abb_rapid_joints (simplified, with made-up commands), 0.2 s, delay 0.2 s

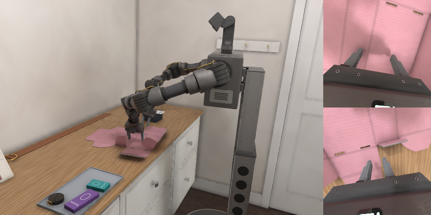R joints 78 19 -105 85 -58 -17 62, 566 -121 60, 18 12 -97, 98 0 19, 30. L joints 67 18 -90 72 -60 -6 49, 555 73 32, 1 -34 -94, -100 -2 0, 80. Torso joints 874. Base. Camera -19 1547 708, 26 -92 -28, -96 -28 4
T_ROB_R: MoveAbsJ [77.7,19.4,-105.2,85.4,-58.5,-16.7,62.2], v10, fine, tool0;
T_ROB_R: g_MoveTo 30.0;
T_ROB_L: MoveAbsJ [66.7,17.8,-89.9,72.2,-60.1,-6.4,49.4], v10, fine, tool0;
T_ROB_L: g_MoveTo 79.7;
Set_torso [874.0];
Set_base [0.0,0.0,0.0];

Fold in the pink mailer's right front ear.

T_ROB_R: MoveAbsJ [76.8,30.9,-106.1,103.3,-59.5,-25.4,66.3], v400, fine, tool0;
T_ROB_L: MoveAbsJ [64.3,21.6,-90.6,83.7,-59.1,-12.0,55.1], v300, fine, tool0;
Set_torso [874.9];
Set_base [-0.1,0.0,0.0];
